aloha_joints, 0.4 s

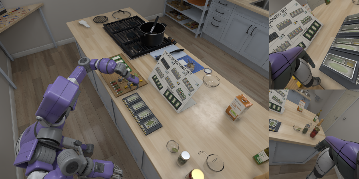R joints 154 72 -75 121 -85 100 -131, 414 -270 1171, 0 0 -100, 100 0 0, 96, tips 15 -12 123, 21 106 124, 4 106 125, -13 107 122. L joints 127 80 -88 104 78 -67 24, 524 399 977, -6 4 -100, -100 2 6, 19, tips 15 -23 124, 15 -71 126, 6 -44 74, -10 -40 66. Torso joints 365. Base. Camera 539 -464 1953, 0 66 -75, 100 0 0
[2.218, 1.404, -1.531, 1.810, 1.361, -1.175, 0.412, 0.20, 0.015, -0.023, 0.124, 0.015, -0.071, 0.126, 0.006, -0.044, 0.074, -0.010, -0.040, 0.066, 2.688, 1.262, -1.316, 2.120, -1.491, 1.743, -2.279, 1.00, 0.015, -0.012, 0.123, 0.021, 0.106, 0.124, 0.004, 0.106, 0.125, -0.013, 0.107, 0.122, 0.365, 0.000, 0.000, 0.000]

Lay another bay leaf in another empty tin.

[2.182, 1.572, -1.494, 1.806, 1.272, -1.183, 0.549, 0.20, 0.015, -0.023, 0.124, 0.015, -0.071, 0.126, 0.006, -0.044, 0.074, -0.010, -0.040, 0.066, 2.688, 1.262, -1.316, 2.120, -1.491, 1.743, -2.279, 1.00, 0.015, -0.012, 0.123, 0.021, 0.106, 0.124, 0.004, 0.106, 0.125, -0.013, 0.107, 0.122, 0.365, 0.000, 0.000, 0.000]
